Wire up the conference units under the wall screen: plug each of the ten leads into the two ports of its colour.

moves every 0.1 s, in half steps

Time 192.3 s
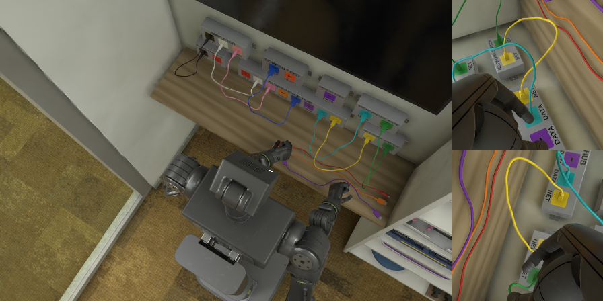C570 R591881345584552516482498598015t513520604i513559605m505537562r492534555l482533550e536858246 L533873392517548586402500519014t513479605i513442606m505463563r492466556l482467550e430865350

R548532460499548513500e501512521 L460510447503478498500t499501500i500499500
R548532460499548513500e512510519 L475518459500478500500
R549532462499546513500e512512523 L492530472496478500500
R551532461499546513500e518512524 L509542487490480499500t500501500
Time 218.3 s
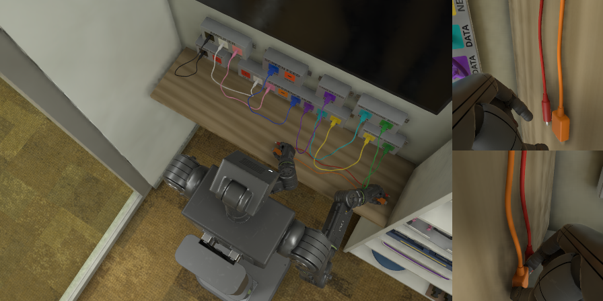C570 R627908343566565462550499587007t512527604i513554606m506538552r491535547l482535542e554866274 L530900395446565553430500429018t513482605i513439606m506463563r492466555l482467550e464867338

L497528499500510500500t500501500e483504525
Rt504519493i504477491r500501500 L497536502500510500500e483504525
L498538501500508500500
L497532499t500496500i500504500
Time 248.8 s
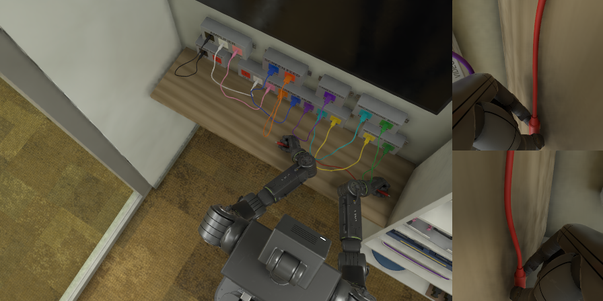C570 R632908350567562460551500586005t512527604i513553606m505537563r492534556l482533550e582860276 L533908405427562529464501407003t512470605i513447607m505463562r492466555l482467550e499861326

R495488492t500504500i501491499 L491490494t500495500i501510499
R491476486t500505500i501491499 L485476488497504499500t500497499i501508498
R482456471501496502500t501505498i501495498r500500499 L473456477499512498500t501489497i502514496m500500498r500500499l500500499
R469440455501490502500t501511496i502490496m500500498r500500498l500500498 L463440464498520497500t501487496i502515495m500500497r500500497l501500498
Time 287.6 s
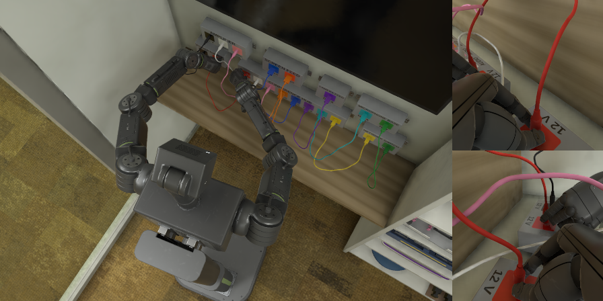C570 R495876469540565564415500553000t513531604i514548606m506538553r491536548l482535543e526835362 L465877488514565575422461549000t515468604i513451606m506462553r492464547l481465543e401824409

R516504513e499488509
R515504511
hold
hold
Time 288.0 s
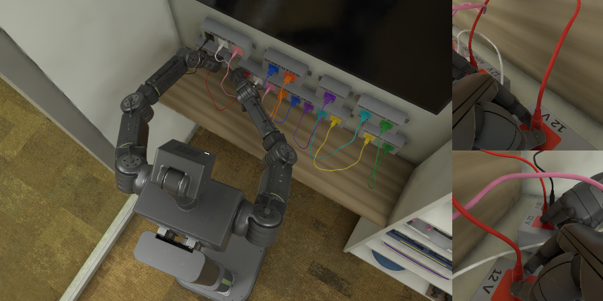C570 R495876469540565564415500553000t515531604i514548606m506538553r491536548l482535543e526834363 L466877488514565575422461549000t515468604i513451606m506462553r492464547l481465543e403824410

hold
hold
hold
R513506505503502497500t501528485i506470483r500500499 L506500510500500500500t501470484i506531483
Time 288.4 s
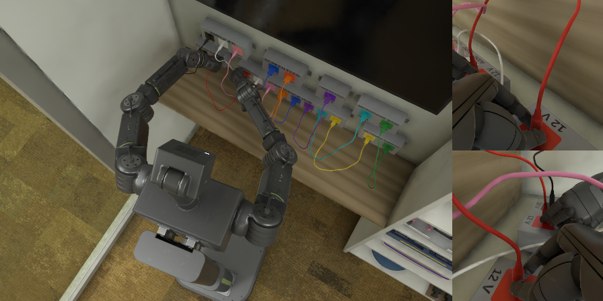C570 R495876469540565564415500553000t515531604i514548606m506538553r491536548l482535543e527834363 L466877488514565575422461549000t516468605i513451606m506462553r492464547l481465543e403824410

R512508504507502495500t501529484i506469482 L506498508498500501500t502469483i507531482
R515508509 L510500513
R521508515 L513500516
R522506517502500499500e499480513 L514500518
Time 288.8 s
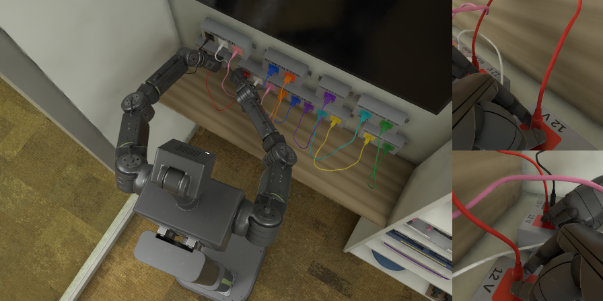C570 R495877470541563566415500553000t515531604i514548606m506538553r491536547l482535543e526834363 L466877489514566574423461550000t516468604i513451606m506462553r492464547l481465543e404824410

R518506512e505480511 L511500517502498499500
R513504505500498500500e509488505 L506500510
R507502501t501522490i504475487e508500499 L500498504
R506502500t500508498i501491497e506502498 L499498503500496500500t499478489i505523488m500500502r500500501l500500501
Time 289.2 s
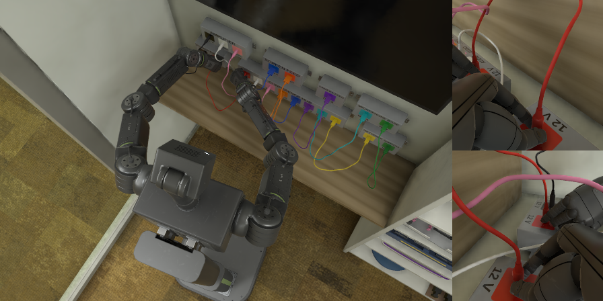C570 R495877470540563567415500552000t515531603i514548606m506538553r491536547l482535543e528833363 L466876489514565574422461549000t517468604i513451606m506462553r492464547l481465543e403824410

R506502500499500498500t500499500i500501500 Lt496496497i501506497m500500504r500501503l501501504
Rt500499500 L502498504t496509500i499494500m500501508r500502507l500501505
Rt500498500i500501500 L501498502502500499500t496511500i499492500m500501504l501502506
R506500500500502500500t500498500i500501500 Lt497511500i500491500
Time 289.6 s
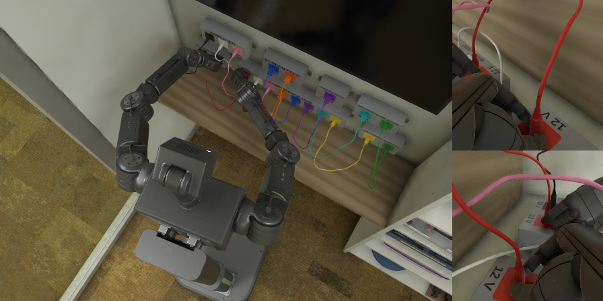C570 R496877470540563567414500552003t515529604i514551606m506538553r491536547l482535543e528833363 L466877489513565574422461548007t513474604i513446605m506463559r492466553l482467548e402823410

Rt499494500i499505499m500500501r500499501l500500501 L501498497t499506500i500495500m500500502r500500502
Rt499492500i499507498m500501503l501498502 Lt500502500
R500498494t499494500i499507498m500499504r500498505l501498505 Lr500500501
Rt498497501i499503500m500498506r500499504l500499503 Lt500494499i500504499
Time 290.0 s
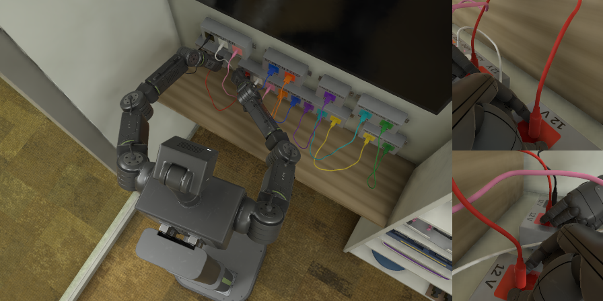C570 R496877470541563566415500552013t514522604i513558605m506538555r491535549l482533545e528833363 L466877489513565575422461548015t513480604i513441605m506463561r492466555l482467550e401824410

Rm500499506l500500502 Lt501487497i501511497m500500499r500500498l500500498
Ri500499501r500500502l500500501 Lt502480494i503518494m500500497
R498498496m500500502 Lt500505501i500497501m499500501r500500501l500500501
Ri500499500m500500502r500500502l501500501 L498496496i499493502r500500502l500500501
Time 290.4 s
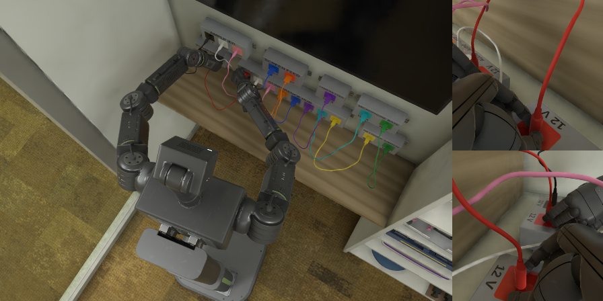C570 R496877470541563566415500552014t513521605i513559605m506537561r491534552l482533547e528833363 L466877489513565575422461548000t514469602i514449603m506463559r492466553l482467548e401824410

R498496494r500500502l501500501 Lt499512503i498492502m500500502
Rl500500501 Lt499505501i499496501m500500501
R500498496r500500502l500500502 L500498496i500499500
Lt500499500i500501500
hold
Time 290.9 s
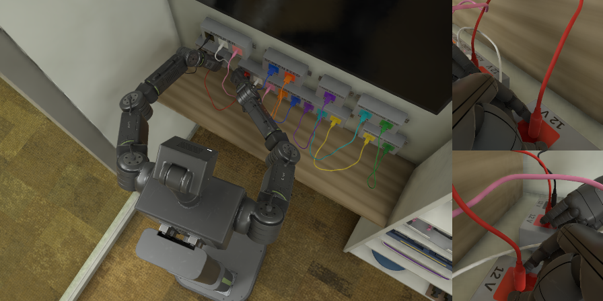C570 R496877470541563566415500552013t512521605i513558605m506537562r491534555l482533550e528834363 L465877489513565575422461548014t512480604i513442605m505464562r492466555l482467550e401823410

R497494493t500498500i500501500 L500494489502500499500t500501500i500499500
R494486485498504501500 L496488480506500498500
R487480469498506501500 L484482466510500494500
R479474448500512500500 L464478448520500490500
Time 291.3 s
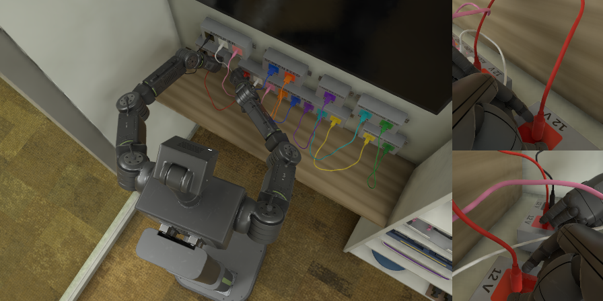C570 R495876468542563565416500554015t512520605i513559605m506537562r491534556l482533550e529835362 L464875487514563576421460547016t512480604i513441605m505464562r492466555l482467550e396824408

R471476423507516495500 L440480432524498486500
R466482401515520489500 L416486422530496483500
R468490386520520485500 L409492416528490480500
R476496378520520485500 L419498414521484476500
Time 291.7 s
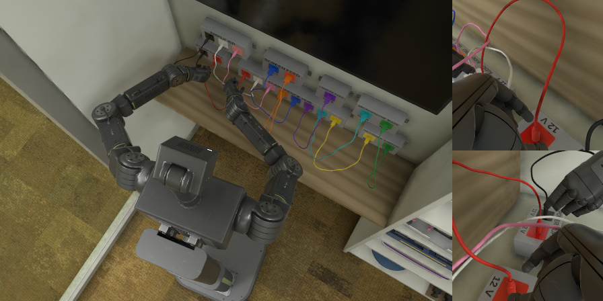C570 R489872453551557564421501562016t512519605i513559605m506537562r491534556l482533550e531845352 L452872476516548586416461538016t512480604i513441605m505464562r492466555l482467550e373824398

R487500373514518488500 L439500415510478472500
R498506373511514491500 L459504415502472469500
R503508371508512493500e520544418 L470504415497468467500
R507510370506510493500e522536417 L471506414494466466500
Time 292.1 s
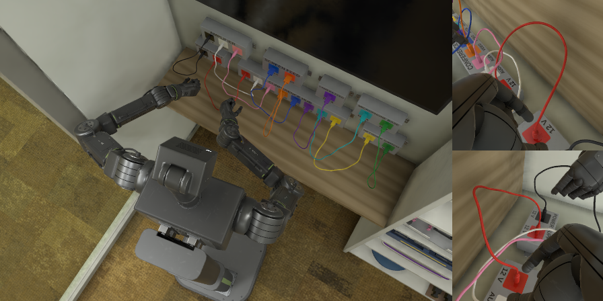C570 R488872434559549564427500568016t512519605i513559605m506537562r491534556l482533550e533856337 L443873463512543589407473525016t512481604i513441605m505464562r492466555l482467550e360828383

R513510374504512494500e522530417 L470506415494466466500
R524512380503516497500e516528413 L468506418495464467500
R543514394502524499500t500505499i500497499e501532398 L482510419496462474500t501497500i500503500
R568516407499532503500t501513497i501489497m500500498r500500499l500500499e482536382 L503514423494456481500t501487497i501513497m500500499r500500499l500500499
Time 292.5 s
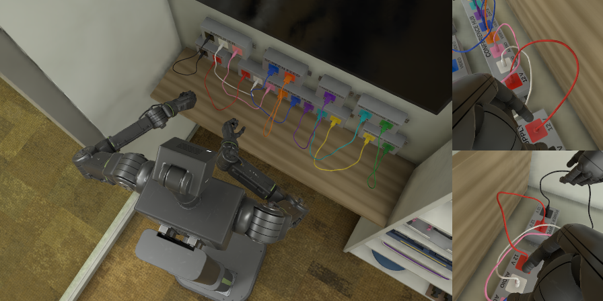C570 R492874411566546559434499575015t512520605i513558605m506537562r491534556l482533550e536861321 L438874447502545589400496505015t512480604i513442605m505464562r492466555l482467550e358841362

R587520417496538506500t500505499i500496499m499500500r500499500l501500500e467532373 L527520424492454490500t500496499i500503499m500500501r499500500l501500500
R597522421494540507500t501511497i501490498m500500498r500500498l501500499e456526371 L543522426491450495500t501487496i502513496m500500499r500500498l501500499
R601524424494542507500t500494502i500505502m500500501r500500501l500500501e463514383 L554522426490450497500t500505502i499495502m500500501r500500501l500500501
R601522424496542506500e466506395 L558522426490450497500l500500501
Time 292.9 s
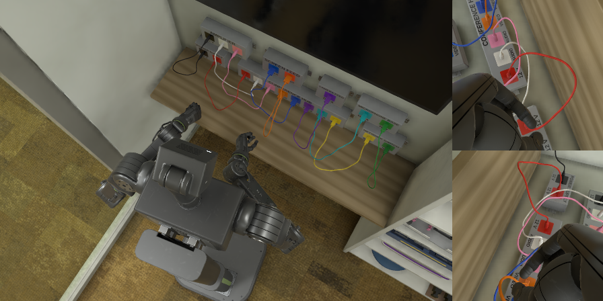C570 R505877398574551544449499586001t513530603i513550603m505537561r491534555l482533549e531865300 L442877436483549585402500481000t513470602i514452603m505464562r492466554l482467549e378860340

R601522424496542506500t499492502i499506502r500500501e475498407 L560520426490452496500r500500501e655544393
R599522425496540506500e471494413 L558520426490452496500e634522415
R589520433496536506500e470492426 L553518435490456497500e601508441
R570516445496530506500 L542514448493466499500e570502465
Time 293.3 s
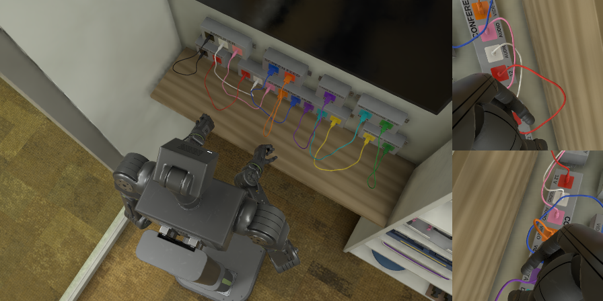C570 R525881383580556522474499597011t512522605i513556606m505537562r491534556l482533550e526865284 L453882421459556572413500450011t513477605i513445606m505464563r492466556l482467550e402866324

R548512463497522503500 L528506467496478500500e539500484
R523506482 Le517500495
L502500495500494500500
hold
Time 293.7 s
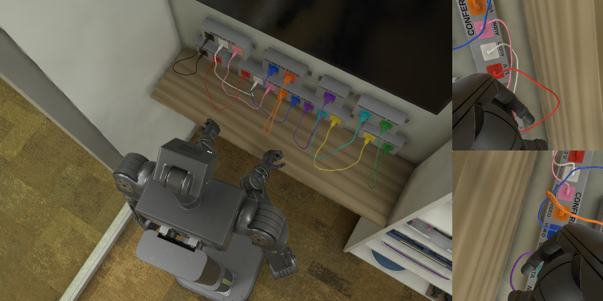C570 R531883378581557514483500599012t512522605i513556606m505537562r491534556l482533550e525864280 L456882417452557566419500442011t513478605i513445606m505464563r492466556l482467550e407866322

hold
L499500498
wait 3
R501500502 L499502503
hold
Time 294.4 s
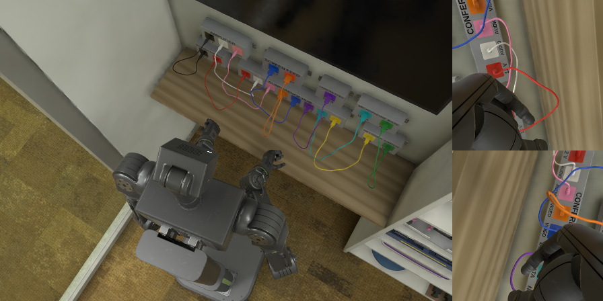C570 R531883378581557514483500599012t512522605i513556606m505537562r491534556l482533550e525864280 L456883417452557566419500441011t513478605i513445606m505464563r492466556l482467550e408865321

hold
R498500501
hold
hold
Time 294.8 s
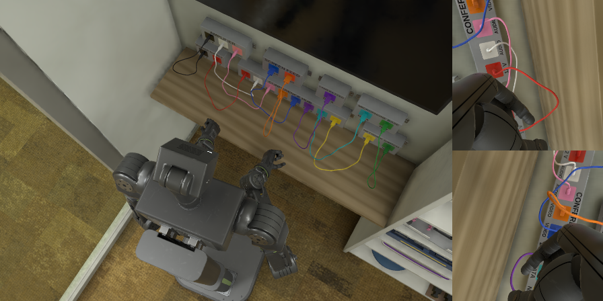C570 R531883379581557514483500599012t512522605i513556606m505537562r491534556l482533550e525864280 L456883417452557566419500441011t513478605i513445606m505464563r492466556l482467550e408866322

hold
hold
hold
hold
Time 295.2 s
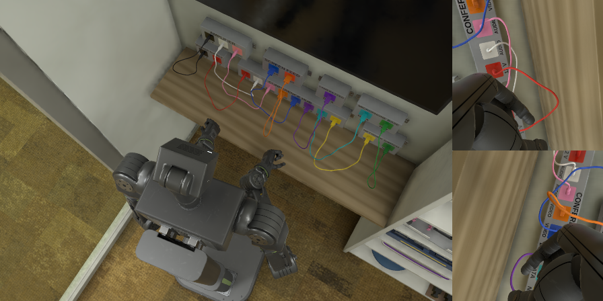C570 R531883379581557514483500599012t512522605i513556606m505537562r491534556l482533550e525864280 L456883417452557566419500441011t513478605i513445606m505464563r492466556l482467550e408866322

done
